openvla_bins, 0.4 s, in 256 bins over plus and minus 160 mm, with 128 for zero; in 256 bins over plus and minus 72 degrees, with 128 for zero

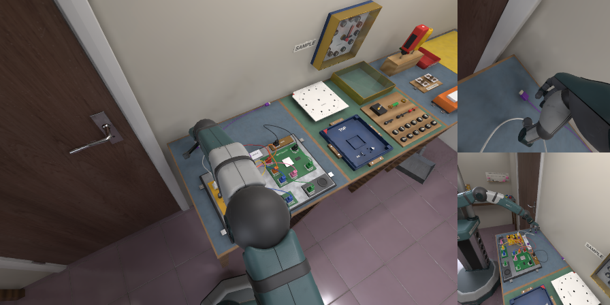R -106 -24 865, 14 52 84, -51 -69 51, 30, tips 16 15 109, 16 76 108, 6 44 74. Base. Head 77 58. Camera 742, 0 -52 -85

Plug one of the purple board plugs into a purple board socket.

118 116 132 130 127 134 33 129 135 128 128 124 128 128 128 128 128 128 128 128 128
